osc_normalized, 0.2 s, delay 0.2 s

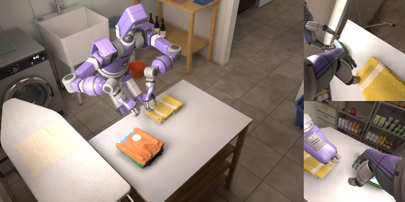R 515 -308 957, -4 26 -97, 99 13 0, 36, tips 15 21 124, 21 72 126, 4 73 125, -12 73 122. L 533 -172 909, 42 20 -88, 0 97 23, 31, tips 15 -23 124, 21 -70 125, 4 -70 125, -13 -70 122. Base. Camera 1480 -1016 2102, -56 49 -67, 68 73 -3

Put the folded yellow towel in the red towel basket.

[0.000, 0.000, 0.000, 0.000, 0.000, 0.000, 0.25, 0.000, 0.000, 0.000, 0.000, 0.000, 0.000, 0.000, 0.000, 0.000, 0.000, 0.000, 0.000, 0.000, 0.003, 0.002, 0.000, 0.000, 0.000, 0.34, 0.000, 0.000, 0.000, 0.000, 0.000, 0.000, 0.000, 0.000, 0.000, 0.000, 0.000, 0.000, 0.000, 0.000, 0.000]
